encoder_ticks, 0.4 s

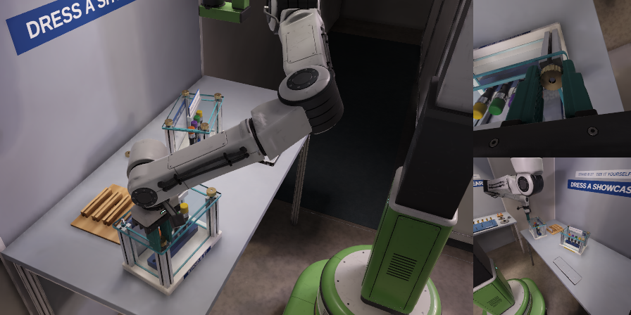R joints -119 86 115 88 -87 -65 45, 448 465 185, -1 0 -100, 25 97 0, 24. Torso joints 567. Base. Camera 37 965 906, 32 -72 -61, -91 -42 1
691,3032,3355,3044,1057,1304,2556,24,567,0,0,2048

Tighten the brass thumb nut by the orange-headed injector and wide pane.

694,3042,3364,3046,1046,1320,3199,0,566,0,0,2048
